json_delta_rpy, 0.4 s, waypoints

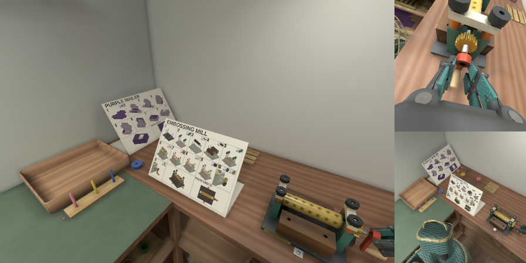R 662 -250 87, 2 71 -70, 100 -2 1, 28. Base. Camera 127 49 604, 74 48 -47, 55 -84 0

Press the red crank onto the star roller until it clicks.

{"arm": {"position": {"x": -1.3, "y": 7.5, "z": -0.7}, "rotation": {"roll": -0.7, "pitch": -3.5, "yaw": -0.5}, "grip": 0.00}}
